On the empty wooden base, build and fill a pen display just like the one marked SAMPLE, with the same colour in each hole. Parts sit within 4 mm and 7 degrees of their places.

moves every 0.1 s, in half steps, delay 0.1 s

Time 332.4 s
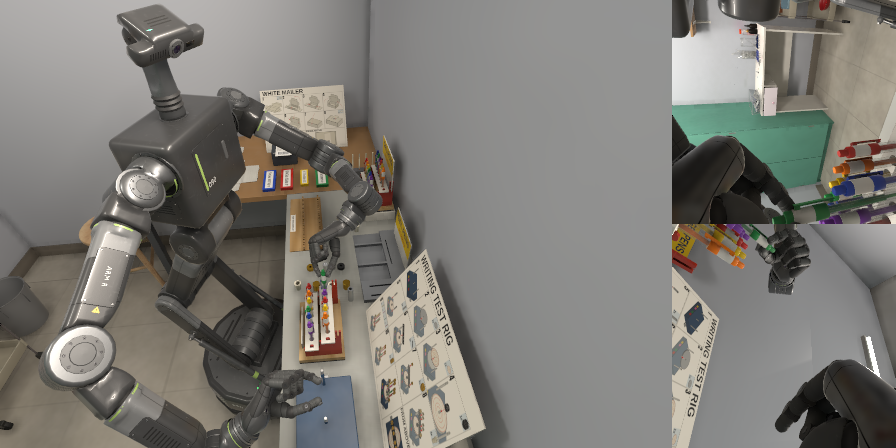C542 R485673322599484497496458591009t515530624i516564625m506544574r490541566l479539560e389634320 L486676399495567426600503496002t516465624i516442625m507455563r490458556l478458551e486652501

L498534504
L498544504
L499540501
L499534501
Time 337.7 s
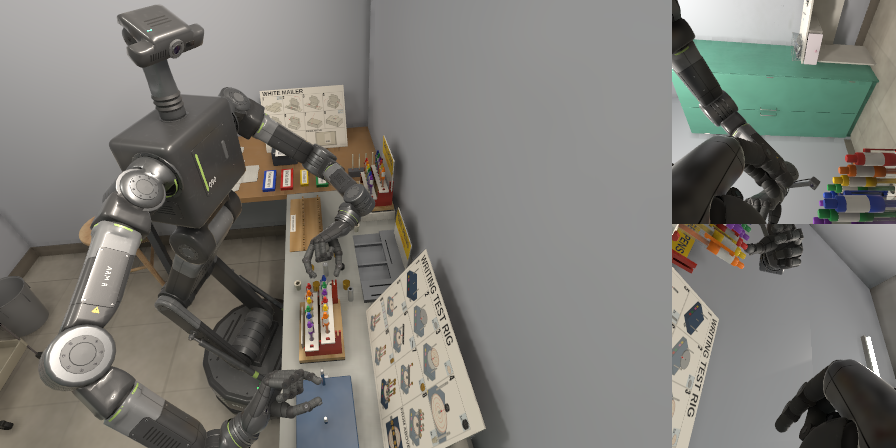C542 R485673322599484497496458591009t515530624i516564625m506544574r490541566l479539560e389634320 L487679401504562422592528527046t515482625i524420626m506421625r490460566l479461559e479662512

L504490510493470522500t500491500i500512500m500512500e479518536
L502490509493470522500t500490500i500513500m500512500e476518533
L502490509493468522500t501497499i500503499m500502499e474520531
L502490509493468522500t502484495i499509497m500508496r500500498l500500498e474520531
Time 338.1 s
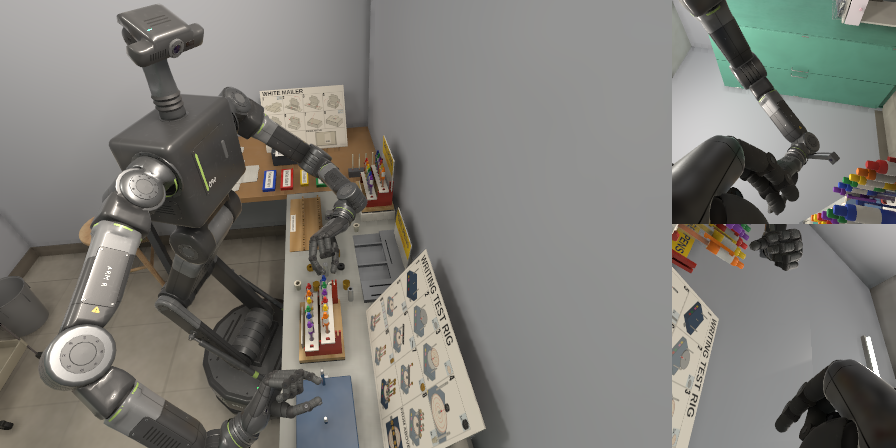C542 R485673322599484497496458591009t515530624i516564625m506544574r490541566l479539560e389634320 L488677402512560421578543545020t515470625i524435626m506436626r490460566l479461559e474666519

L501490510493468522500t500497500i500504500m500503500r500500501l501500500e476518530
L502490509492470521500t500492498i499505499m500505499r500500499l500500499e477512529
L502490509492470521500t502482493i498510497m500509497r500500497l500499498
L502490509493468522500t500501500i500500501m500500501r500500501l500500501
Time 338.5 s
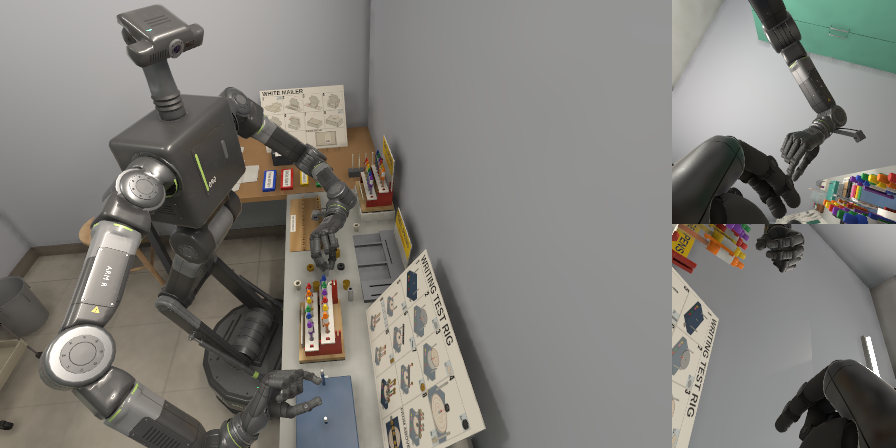C542 R485673322599484497496458591009t515530624i516564625m506544574r490541566l479539560e389634320 L490675404520559422558557558005t516461622i523441624m506441624r490460565l479461558e470670525

L501492507493468522500t500496499i500502500m500502500r500500499l501500500
L504490507493468522500t499512505i501496502m500494503r500500502l500500502
L502490509493470522500t499509503i501497501l500500501
L506488513493470522500
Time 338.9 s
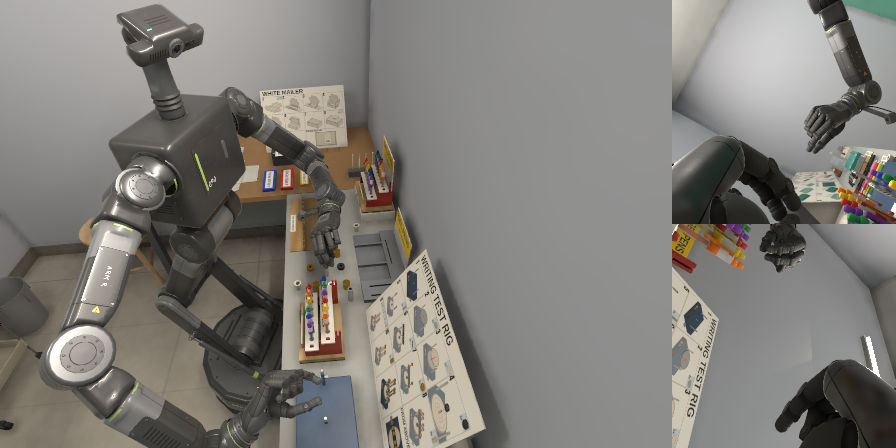C542 R485673322599484497496458591009t515530624i516564625m506544574r490541566l479539560e389634320 L491674405528560425534567566005t516461623i523441625m506441625r490460565l479461559e467670531

L511490517492470524500
L520492528493468522500
L528496537493466522500
L536498546493468522500
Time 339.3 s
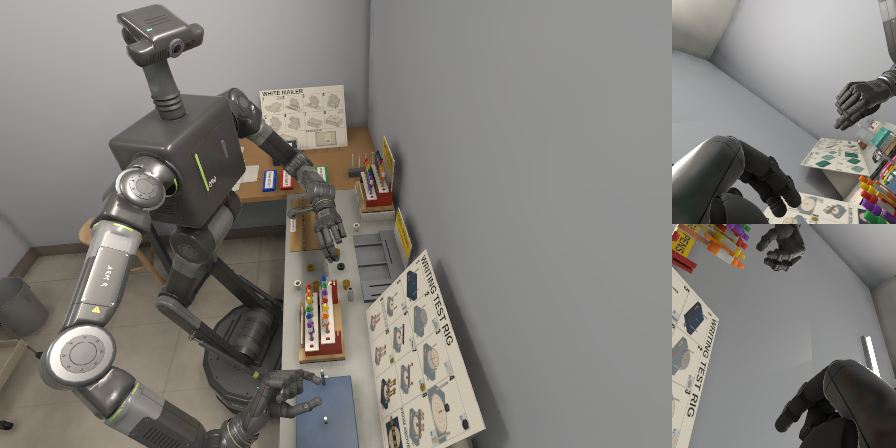C542 R485673322599484497496458591009t515530624i516564625m506544574r490541566l479539560e389634320 L494672409534561429508574567012t515467624i524439625m506439626r490460566l479461560e456677531

L542498551493468522500
L546498556495468524500
L546498556496468522500
L547498557495468521500e442526469
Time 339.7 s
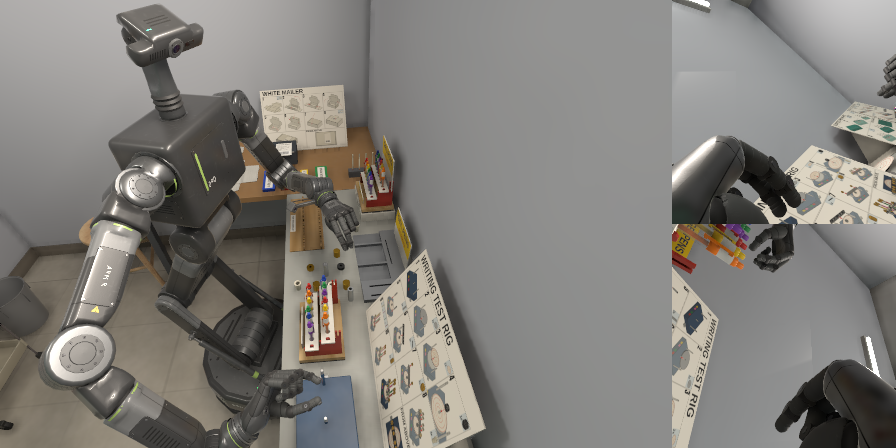C542 R485673322599484497496458591009t515530624i516564625m506544574r490541566l479539560e389634320 L502672420540564434480576562013t515467624i524439625m506439626r490460566l479461560e441685529

L547498557493468522500e447522462
L546498556493468522500
L547498557495468521500e472510469
L547500557496468522500e491504487
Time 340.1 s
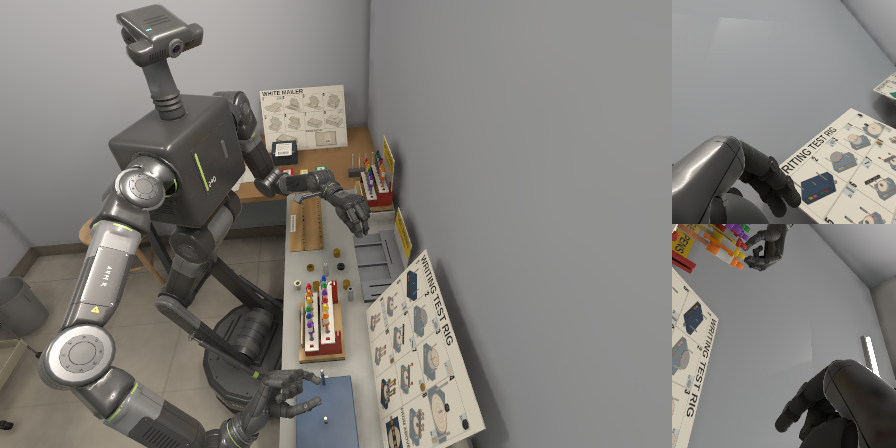C542 R485673322599484497496458591009t515530624i516564625m506544574r490541566l479539560e389634320 L512672432543568441455573551013t515467624i524439625m506439626r490460566l479461560e430690522

L547498557495468524500e504500496
L547496557493468522500e510498499
L548496556493468522500e512500492
L548496556495470521500e516498491
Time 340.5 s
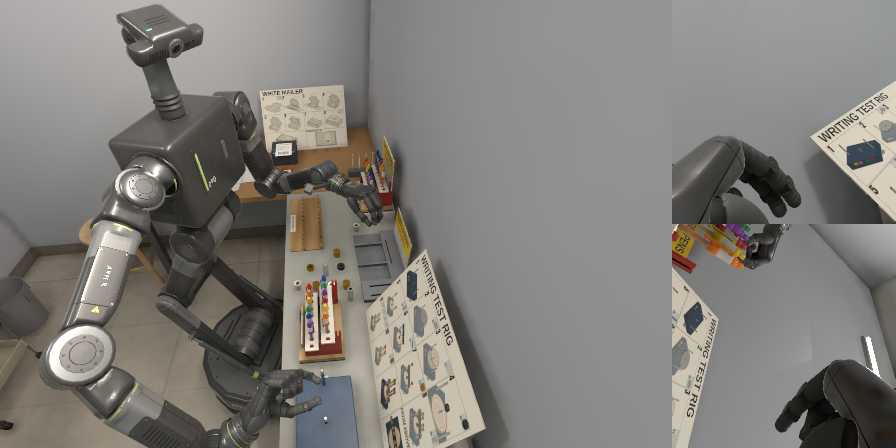C542 R485673322599484497496458591009t515530624i516564625m506544574r490541566l479539560e389634320 L522672444544573448433566535013t515467624i524439625m506439626r490460566l479461560e430690521

L548496556495470521500e520498490
L547498557493468522500e527494497
L547500557495468524500e530494494
L548506559496468522500e530494491
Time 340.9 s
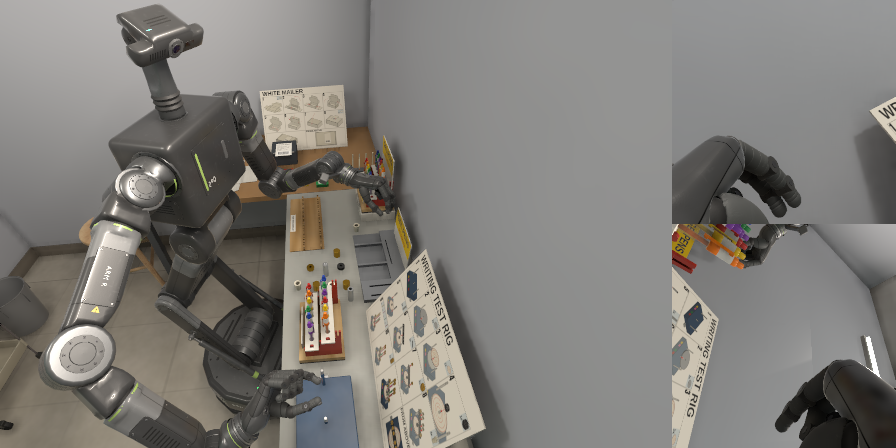C542 R485673322599484497496458591009t515530624i516564625m506544574r490541566l479539560e389634320 L531672456543578454418555515013t515467624i524439625m506439626r490460566l479461560e435689520

L550518558495468521500e530492500
L547538552493472520500e518494502
L542552546496478517500
L529552525498486510500
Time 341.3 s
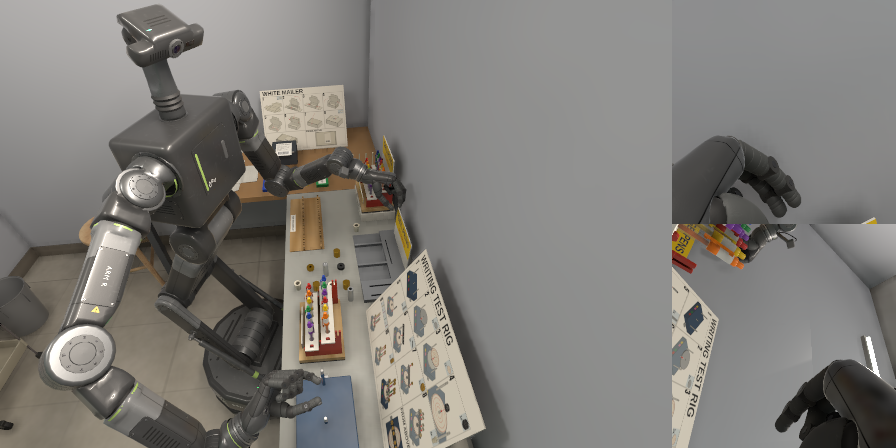C542 R485673322599484497496458591009t515530624i516564625m506544574r490541566l479539560e389634320 L541678468540582459409542495013t515467624i524439625m506439626r490460566l479461560e440688520

L515542505
L506522497
L500508500
hold
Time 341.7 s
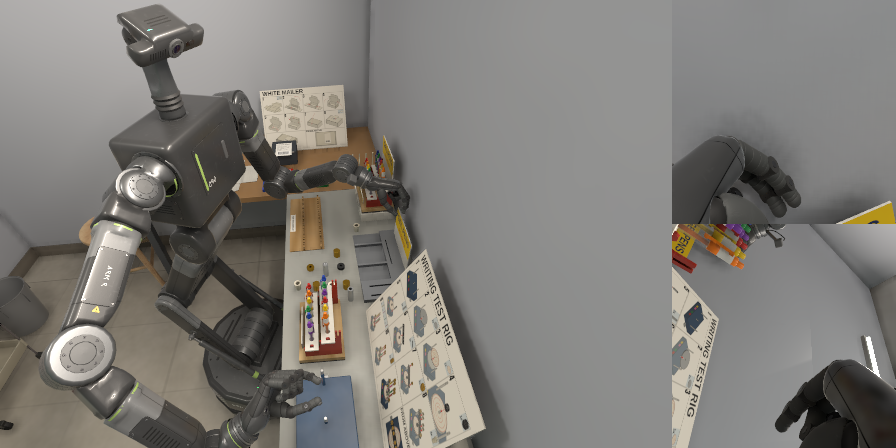C542 R485673322599484497496458591009t515530624i516564625m506544574r490541566l479539560e389634320 L544685469539583460408539491013t515467624i524439625m506439626r490460566l479461560e439688519

hold
hold
hold
L501500501
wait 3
L508504500498500507500
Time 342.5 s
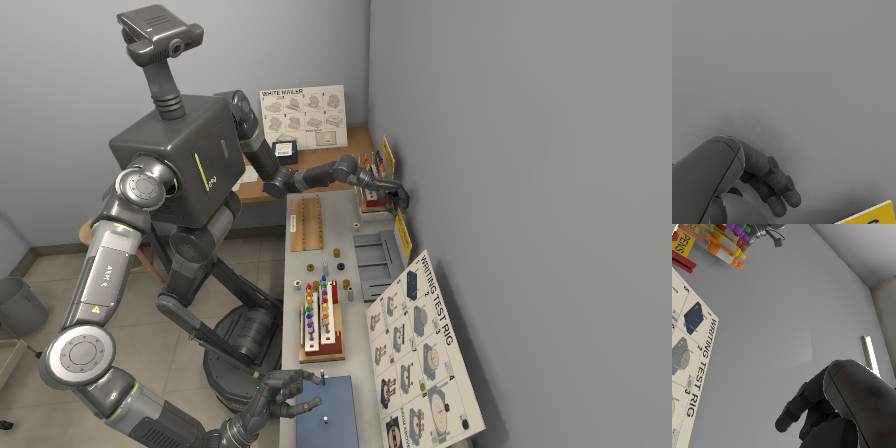C542 R485673322599484497496458591009t515530624i516564625m506544574r490541566l479539560e389634320 L544685469539583460408539491013t515467624i524439625m506439626r490460566l479461560e439688519

L516512499497500511500
L517528495
L515542492498500504500e505498506
L509548492500500503500e504496516
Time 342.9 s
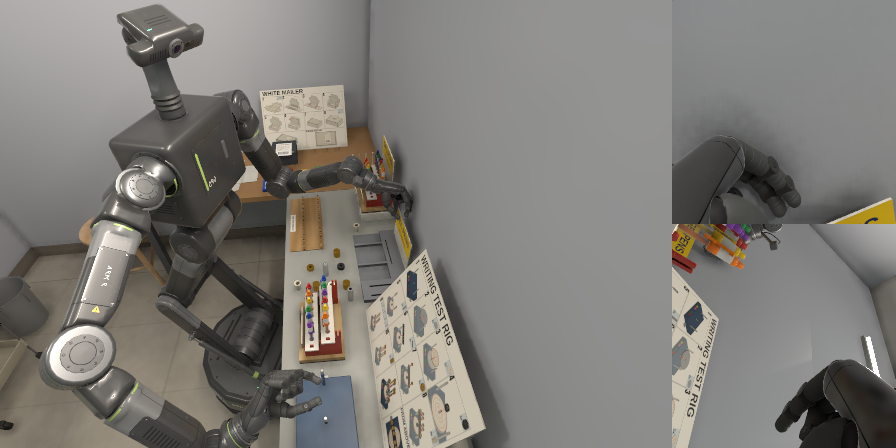C542 R485673322599484497496458591009t515530624i516564625m506544574r490541566l479539560e389634320 L547690468535584459406534491013t515467624i524439625m506439626r490460566l479461560e442688518

L507542493e502498511
L506536495m500499500
L507530496
L507518499m500498500
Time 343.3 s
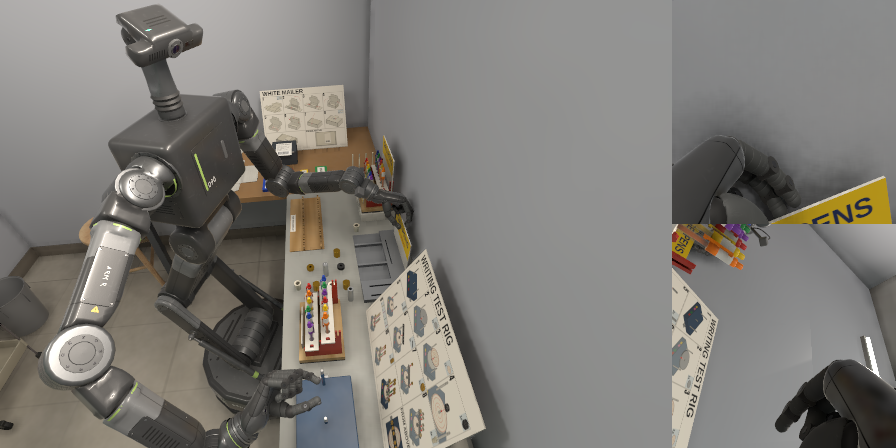C542 R485673322599484497496458591009t515530624i516564625m506544574r490541566l479539560e389634320 L548698466535585459406534491012t515467624i524439625m506441625r490460566l479461560e442687519

hold
Lm500496501
hold
Lt500498500i500503500m500500501
Lt500496500i500505500m500504501
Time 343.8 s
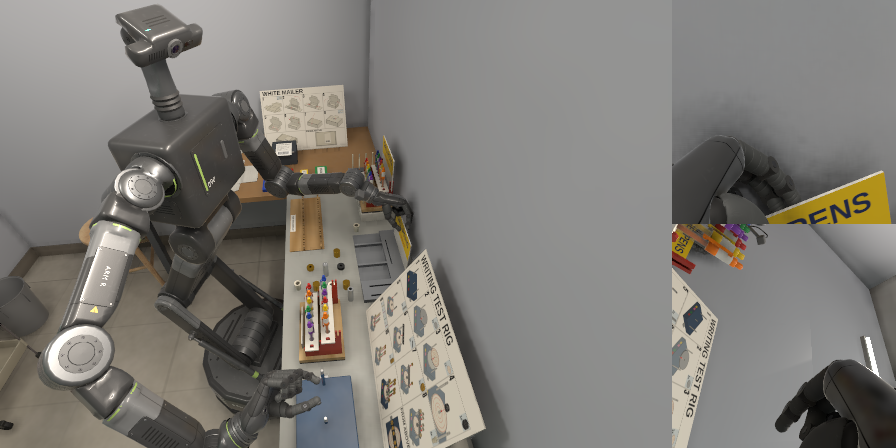C542 R485673322599484497496458591009t515530624i516564625m506544574r490541566l479539560e389634320 L548699466535584459407535490011t515467624i524440625m506441625r490460566l479461560e441688519

Lt500496500i500506500
Lt500496500i500506500m500505500
Lt500496500i500506500m500505500
Lt500498499i499502499m500501499
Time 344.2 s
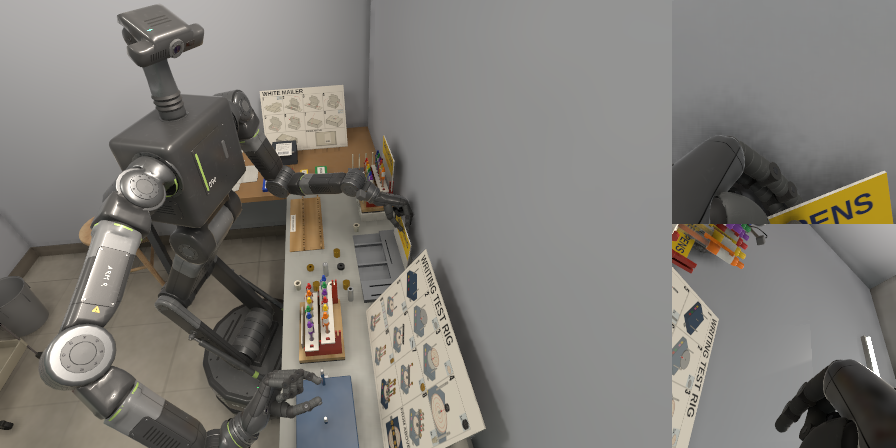C542 R485673322599484497496458591009t515530624i516564625m506544574r490541566l479539560e389634320 L549699466534585459406534491002t515463625i524445626m506447626r490460566l479461560e442687519

Lt500494498i498503498m500502498r500500499l500500499
L499500501t501489496i498505497m500503497r500500497l501500497
hold
Lt501489497i499506498m499504499r500500497l501500497
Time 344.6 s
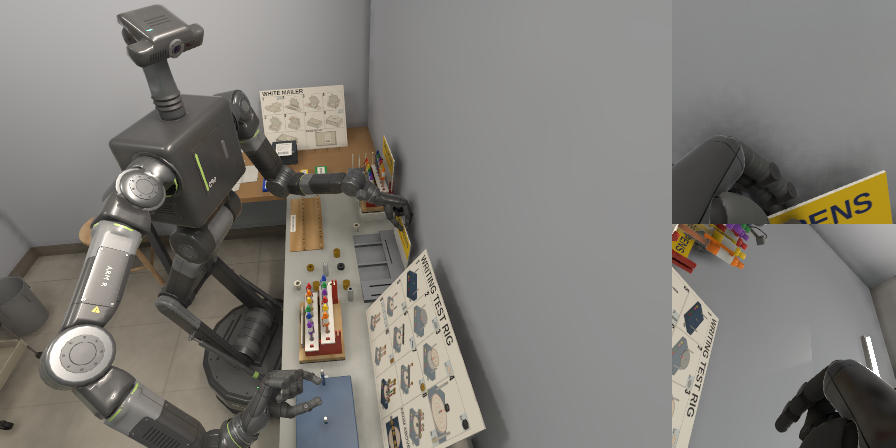C542 R485673322599484497496458591009t515530624i516564625m506544574r490541566l479539560e389634320 L549700466534585459406533491000t515462624i523446625m507448624r490460564l479461558e442687519

L500496503t501490497r500500497
L501482501i499507498l500500498
L501468501m500504498r500500497l500500498
L500462503
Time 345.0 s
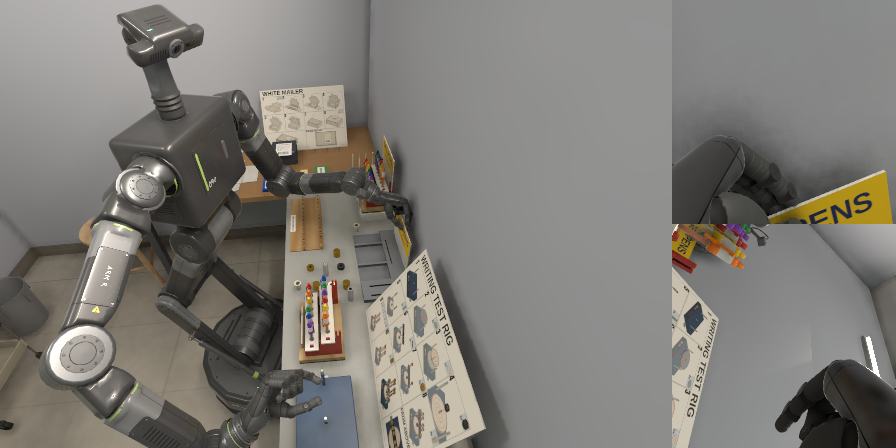C542 R485673322599484497496458591009t515530624i516564625m506544574r490541566l479539560e389634320 L549697466534585459406533491000t515461624i524446626m506448625r490460561l479461555e442687519

L500466503r500499497l500499498
L500478503
hold
Li499504498r499499499l500499499
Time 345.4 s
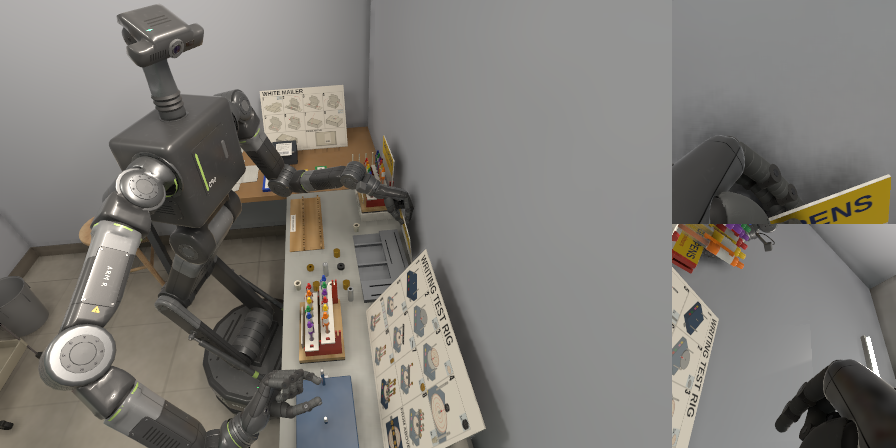C542 R485673322599484497496458591009t515530624i516564625m506544574r490541566l479539560e389634320 L549692466534585459406533491000t515461624i524447626m506448625r490459558l479460553e444687519

hold
L500496500
L495482491499504501500r500499499l500499499
L488462481494510503500
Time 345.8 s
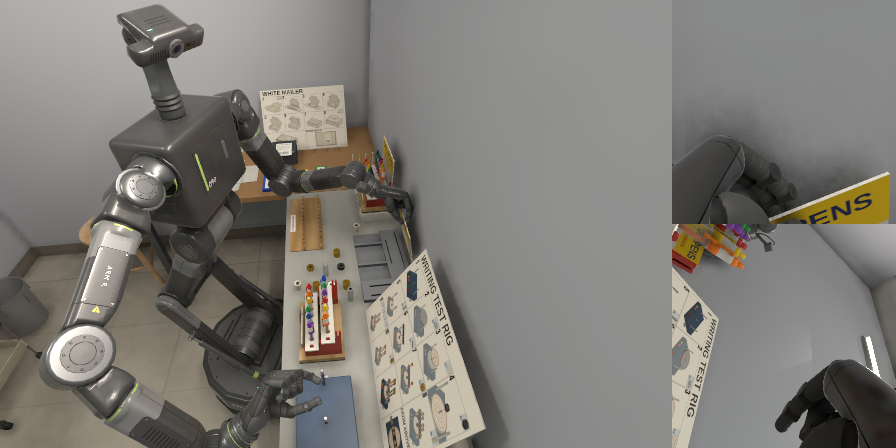C542 R485673322599484497496458591009t515530624i516564625m506544574r490541566l479539560e389634320 L549692466534585459406533491000t515461624i524447625m506448625r490458557l478459552e444687519

L480440469491516505500
L475422461490520507500
L471412453488522508500
L468406450487524506500
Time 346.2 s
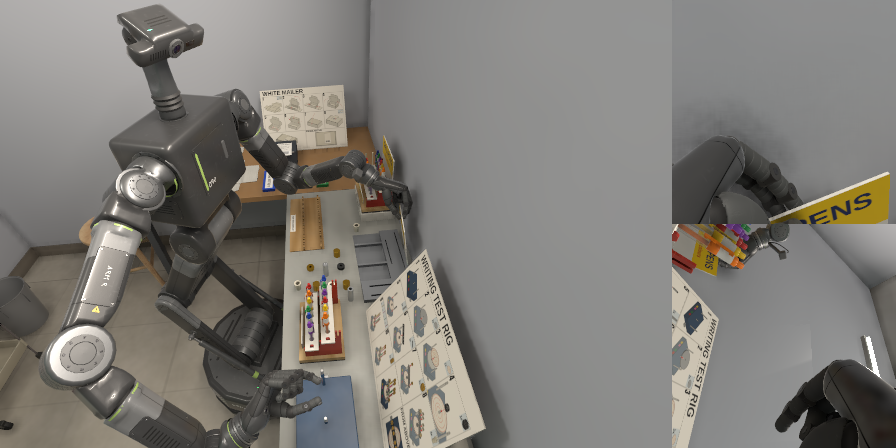C542 R485673322599484497496458591009t515530624i516564625m506544574r490541566l479539560e389634320 L544679458526583450404530500000t515461624i524447625m506448625r490458556l478458551e449685519

L466408447487524506500
L461412446488522508500
L453418443491518508500
L445424439493514507500e541474476
